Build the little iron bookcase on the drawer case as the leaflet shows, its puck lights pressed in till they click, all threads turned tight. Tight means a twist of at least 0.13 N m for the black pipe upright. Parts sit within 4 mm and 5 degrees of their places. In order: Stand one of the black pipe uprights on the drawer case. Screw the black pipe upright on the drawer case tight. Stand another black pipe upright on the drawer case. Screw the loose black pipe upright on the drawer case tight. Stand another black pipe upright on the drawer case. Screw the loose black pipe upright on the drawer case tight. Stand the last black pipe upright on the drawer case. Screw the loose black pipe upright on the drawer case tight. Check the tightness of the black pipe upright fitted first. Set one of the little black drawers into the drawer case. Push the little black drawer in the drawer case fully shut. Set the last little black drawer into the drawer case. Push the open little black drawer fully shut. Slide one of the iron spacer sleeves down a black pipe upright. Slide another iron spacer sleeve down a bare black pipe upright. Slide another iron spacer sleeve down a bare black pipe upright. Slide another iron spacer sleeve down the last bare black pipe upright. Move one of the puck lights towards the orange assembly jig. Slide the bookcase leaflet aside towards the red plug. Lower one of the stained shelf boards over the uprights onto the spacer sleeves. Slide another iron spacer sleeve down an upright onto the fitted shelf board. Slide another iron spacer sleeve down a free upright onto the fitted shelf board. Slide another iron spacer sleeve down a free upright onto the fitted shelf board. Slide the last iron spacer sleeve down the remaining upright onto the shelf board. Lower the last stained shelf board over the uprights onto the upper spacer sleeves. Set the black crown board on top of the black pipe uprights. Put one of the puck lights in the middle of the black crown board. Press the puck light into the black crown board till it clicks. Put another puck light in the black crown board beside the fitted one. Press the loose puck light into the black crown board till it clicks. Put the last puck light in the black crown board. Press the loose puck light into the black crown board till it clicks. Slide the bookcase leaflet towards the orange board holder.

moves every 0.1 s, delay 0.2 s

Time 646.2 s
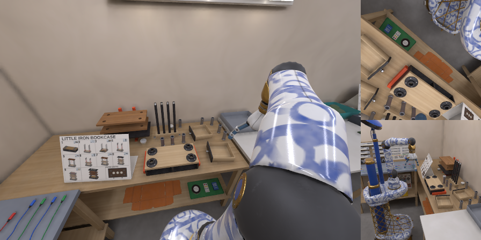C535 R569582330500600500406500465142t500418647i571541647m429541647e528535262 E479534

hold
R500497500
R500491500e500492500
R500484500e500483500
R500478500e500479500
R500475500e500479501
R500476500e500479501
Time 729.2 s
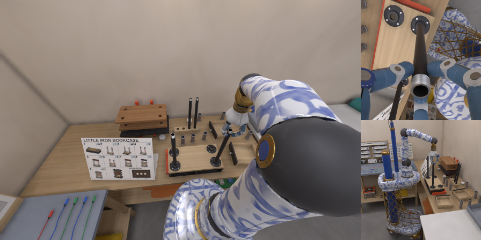C546 R560612340500600500493500400022t500481645i517508645m483510646e537531265 E494546

R500500500500448501500
R500500500500448501500m499501500
R500500500500448500500
R500500500500448500500
R501500500500449501500
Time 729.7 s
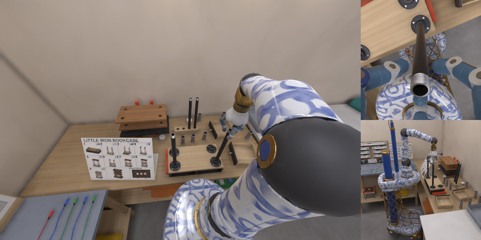C546 R560612340500600499573500432034t500475646i521512646m478512646e537531265 E494546

R501500500500449501500
R500499500500448501500
R500499500500448500500
R500500500500448500500
R500500500500449501500
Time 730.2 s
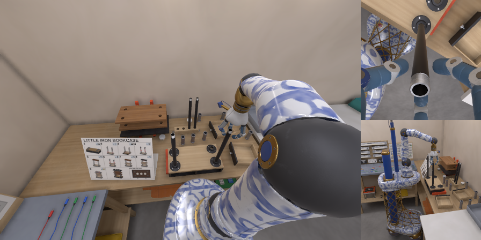C546 R561612340500600499597500523034t500475646i521512646m478513646e538531265 E494546

R500500500500449501500
R500500500500448500500
R500500500500448500500
R500500500500448501500
R500500500500449501500
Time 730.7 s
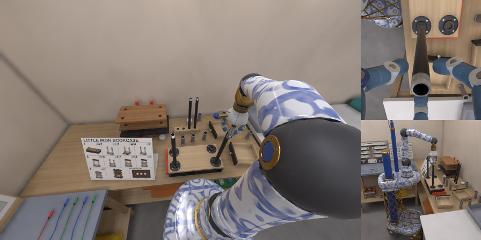C546 R560612340500600500535500594034t500475646i521512646m478513646e538531265 E494546

R500499500500449500500
R500499500500448500500
R500500500500448500500
R500500500500448500500
R500500500500448500500
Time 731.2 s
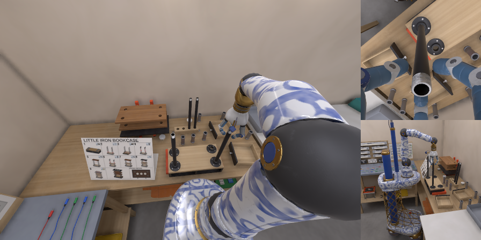C546 R561612340500600500442500581034t500475646i521512646m478513646e538531265 E494546

R500500500500448501500
R500500500500448501500
R500500500500449500500
R500499500500449500500
R500499500500449500500
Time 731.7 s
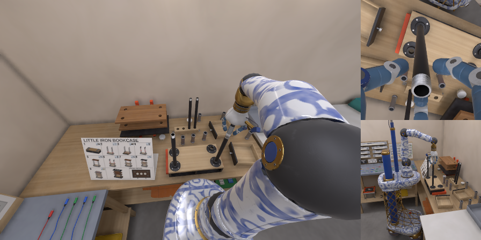C546 R560612340499600500400499496034t500475646i521512646m478513646e539531265 E494546

R500500500500448500500
R500500500500452501500
R500500500500470501500
R500500500500489500500
hold
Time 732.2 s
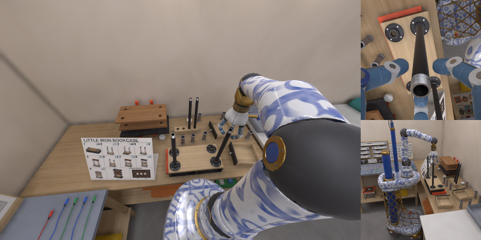C546 R561612340500600499445499416034t500475646i521512646m478513646e539531265 E494546

hold
R500499500501501500500t500502500i498499500m502499500
Rt500508500i493496500m506496500
Rt500507500i495497500m505497500
Rt500508497i489494495m511494495
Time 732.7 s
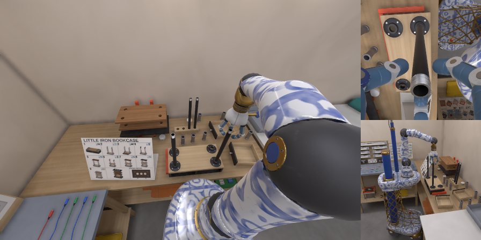C546 R560612340500600500453500412033t500475646i521512646m478513646e539531265 E494546

Rt500501500i499499500m501499500
hold
Rt500513494i485491491m515491492
Rt500525485i470483477m530483478
Rt500531479i464480467m536480468
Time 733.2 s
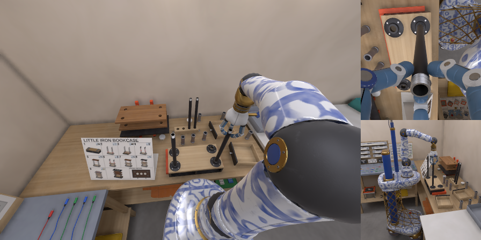C546 R560612340500600500453500412020t500482646i515508646m484509646e539531264 E494546

Rt500529480i465481469
R500499500m534480469
R500499500500504500500t500528481
R500499500500523500500
R500499500500542500500
R500499500500551500500
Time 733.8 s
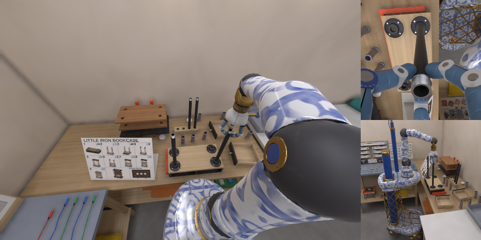C546 R560612340500600500451500413014t500486644i513507645m486508645e539531265 E494546

R500499500500553500500
R500499500500554499500
R500499500500553499500
R500499500500553500500
R500499500500553500500
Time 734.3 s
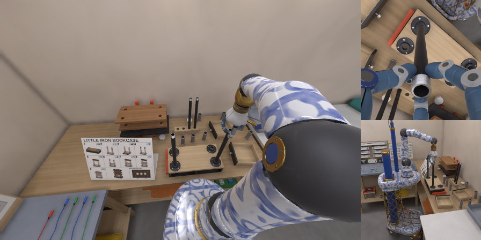C546 R560612340500600500401500486014t500486644i513507645m486508645e539531265 E494546

R500499500500553500500
R500499500500554500500
R501499500500554500500
R501499501500553500500
R501499500500554500500
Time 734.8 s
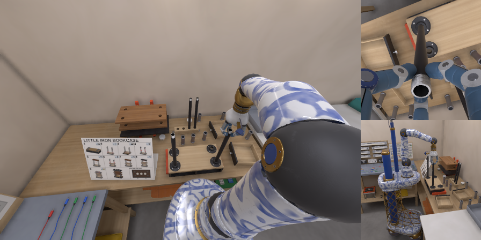C546 R560612340500600500436500576014t500486644i513507645m487508645e538531264 E494546

R501499500500553500500
R501499500500554500500
R501499500500554500500
R501499500500553500500
R501499500500554500500
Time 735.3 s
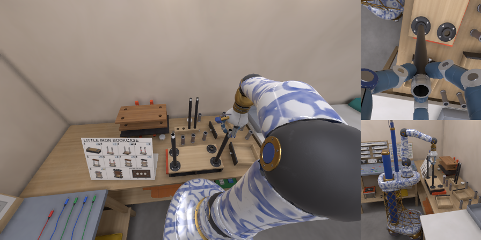C546 R560612340500600500531500595014t500485645i513507645m487508644e538531265 E494546

R501499500500554500500
R501499500500553500500
R501499500500553500500
R501499500500550500500i462485469m531477470
R501499501500532500500i461488469m527475472
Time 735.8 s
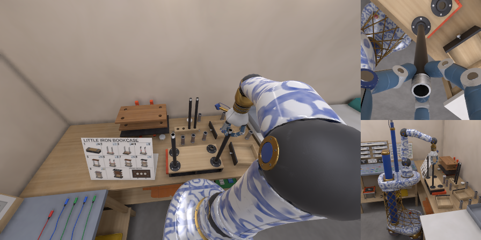C546 R560612340500600500597500525014t500485645i515505645m489510644e538531265 E494546

Ri459490469m524473473
hold
Rt501528481i458492468m523471472
R501499501500503499500
R501499501500518499500t501528481i458493468m523469472
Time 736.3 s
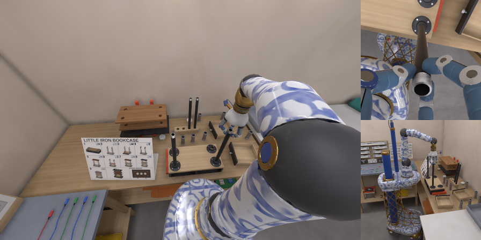C546 R560613340499600500597501477014t500485644i517501644m493513643e537531265 E494546

R501499501500530500500
R501499501500523500500t501528481i457494468m522468471
Rt501528481i459495470m522466471
Rt501528481i459497470m522465470
Rt502528480i459498470m522464469
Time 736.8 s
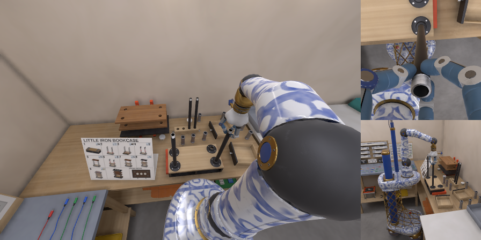C546 R560613340500600500586500450014t500486644i515500644m493513644e537531265 E494546

Rt501522486i466496477m520470476
R501498500500501500500t500508496i489497495m508491495
Rt500499500i501500500m500500501
Rt500499500i501501500m499500500
Rt500499500i501502500m498500500
Rt500499499i501502499m498500499
Rt500495500i505506501m493502500
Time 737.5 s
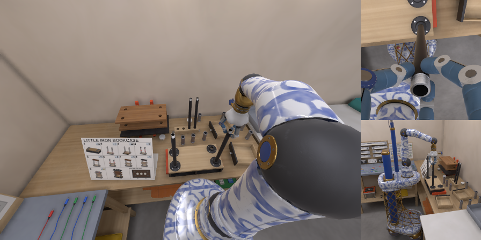C546 R561612341500600500586500449018t500483645i517499644m491515645e537531265 E494546

Rt500488501i509511502m486504501
Rt500488501i508511502m486501502
Rt500493501i505508502m490499502
Ri502505501
hold
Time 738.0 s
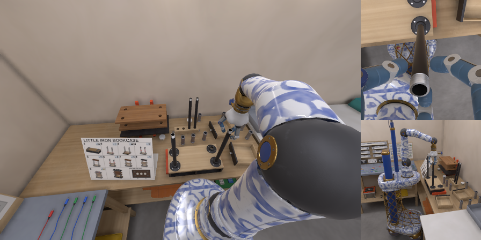C546 R561612341500600500586500448038t500472646i524510646m479517645e537531265 E494546

R500498500
R500488500
R499477501
R497470505500499500500
R493471513501497500500
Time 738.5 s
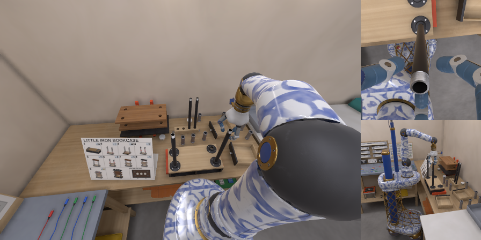C546 R561610340500600500586500448043t500470646i526514647m475516647e537531264 E494546

R486483527502493499500
R479496539503489499500
R476503546504488499500
R476504546505489499500
R475504546505488500500
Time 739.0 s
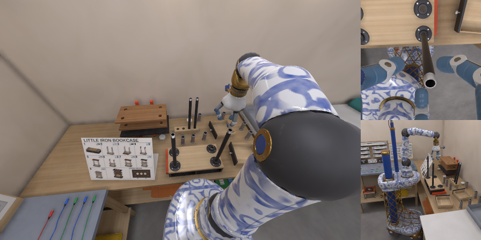C546 R555599351501600503590501457043t500470646i526514647m475516647e538531270 E494546

R475505546505488500500
R475506546505488499500
R475505546505488499500e502511534
R476505546505488499500
R477505546505488500500
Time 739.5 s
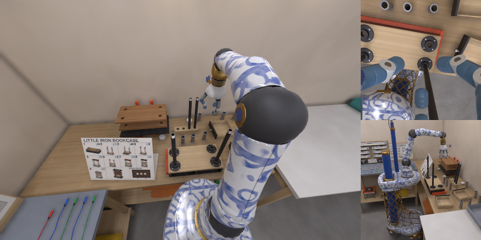C546 R541601376501599511598501478044t500470646i526514647m475515647e538535289 E494546

R476506546505488500500
R477508546505489500500
R480512546505490499500
R483518546504492499500
R487524545503495500500
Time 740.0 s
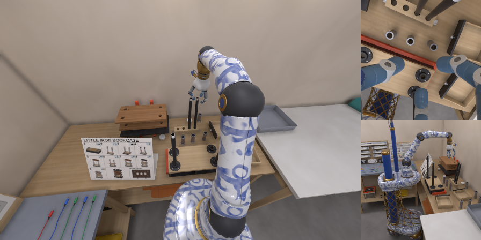C546 R528604402499598518600501500044t500470646i526514647m475515647e537544310 E494546

R492528543503497500500
R495526535
R498522526
R499513515
hold
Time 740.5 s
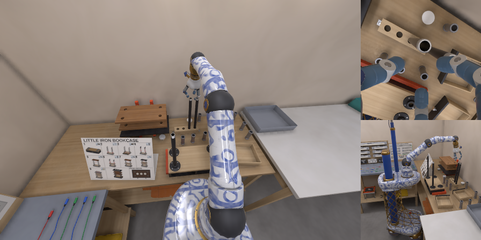C546 R522616424499598521600500509044t500470646i526514647m475515647e533563330 E494546

hold
hold
R498511502500500501500
R496522503
R496525504500499500500
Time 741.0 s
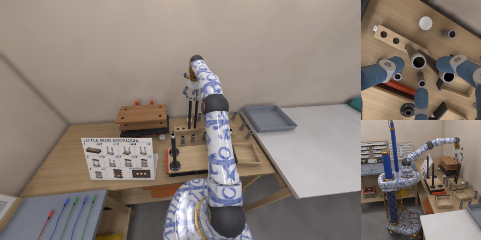C546 R522619428499598522600500509044t500470646i526514647m475515647e532568334 E494546

R497523504
R499514502
R500505501
hold
hold
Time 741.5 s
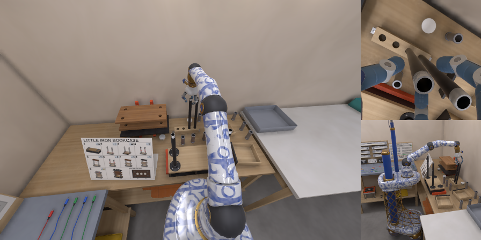C546 R520631430498598522600500509044t500470646i526514647m475515647e532571335 E494546

R500499500t500502500i497499500m502498500
Rt500508500i493496500m507495500
Rt500511500i490494500m510493500
Rt500512500i489494500m511494500
Rt500503499i496498498m504497498
Rt500513494i482490490m518490490
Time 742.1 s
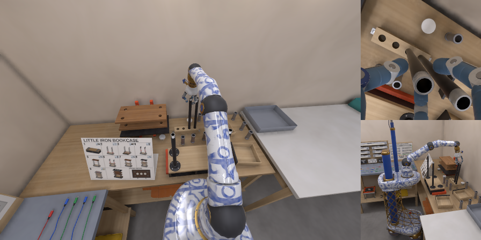C546 R520631430498598522600500509030t500477646i520511647m480512647e532571335 E494546

Rt500522488i473485481m528484480
Rt500523487i473485481m528484480
Ri475485482
Rm526484481
R500497500
R501487496501500501500i476484482
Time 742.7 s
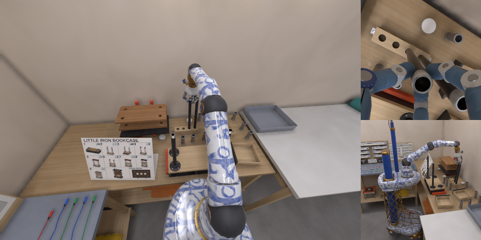C546 R520631430498598522600500509015t500483645i512508645m487508645e532571335 E494546

R501474492503500501500t500523486i474483480m528483479
R501462488504500500500t500526484i471481476m531481475
R501455487503500500500t500529481i468480472m533479471
R500450485502498500500t500530480i467479470m535478469
R499450482502496500500
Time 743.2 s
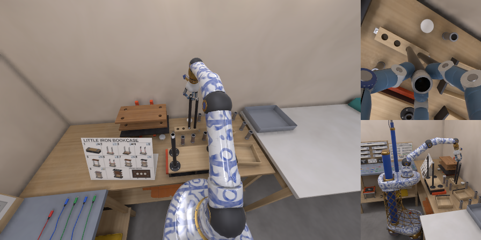C546 R520619426497597526600500509015t500483645i512508645m487508645e533564331 E494546

R495462477501490499500
R490477475500484498500
R488488477499481497500
R488494477498481497500
R488497478498481497500
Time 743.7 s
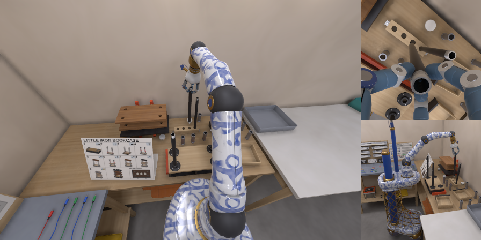C546 R517600415494596527596498528014t500483645i512507644m487508645e534552320 E494546

R488497478499481497500
R488497478499481498500e505491487
R488497478498481498500t500531479i468478471m534478468e505492488
R488497478498482497500
R487497478498481497500
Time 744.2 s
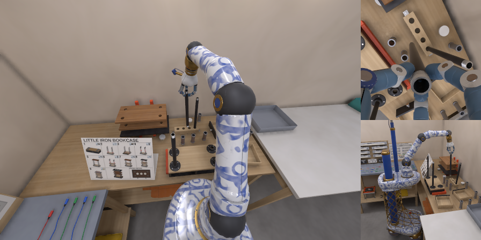C546 R511599403491597523580494560014t500483645i512507644m487508645e535545311 E494546

R488497478498481497500
R488497479499482497500
R488497478499482497500
R488497478498481497500
R488497478498481497500
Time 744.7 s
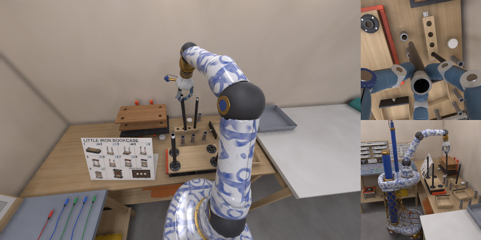C546 R504599391490598517554491584014t500483645i512507644m487508645e535541304 E494546

R487497478498481498500
R487497478499481498500
R488497479499481497500i469478472m533477469
R488498479498482497500
R488499479498482497500
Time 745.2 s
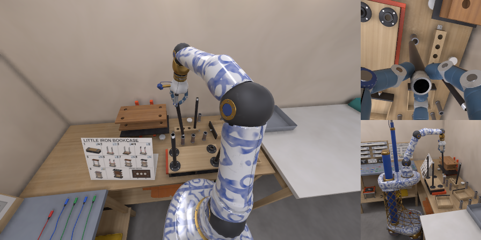C546 R497598379490599511520491598014t500483645i512507644m487508645e534538298 E494546

R488499479499482497500
R489499480499483497500
R489500481499483497500
R489502481499484497500
R489502481498484497500
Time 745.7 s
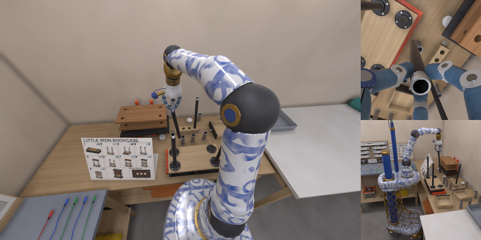C546 R490598368493600506486493599014t500483645i512507644m487507645e533536293 E494546

R490502481498484498500
R490503482499484498500t500531478i470478472
R490503482499485498500
R489504482499485497500
R490504483499486497500
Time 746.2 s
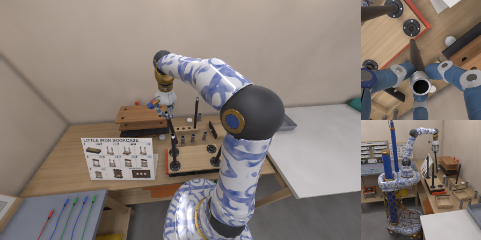C546 R484601358496600502456496590014t500483645i512507644m487507645e532535289 E494546

R492503486499488498500i470478473
R494502490500491499500
R497502494500495499500
R500501498
R501502500
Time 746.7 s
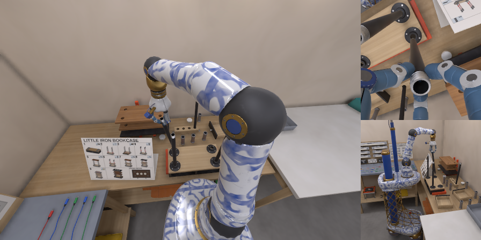C546 R480603351499600500437499578014t500483645i512507644m487507645e530534287 E494546

R501503500
R500502500i471478474
R500501500
R500501500
hold
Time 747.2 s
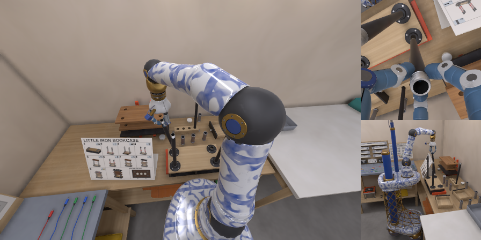C546 R480605350499600500437500578014t500483645i512507644m487507645e530534287 E494546

hold
hold
hold
R501500500
hold
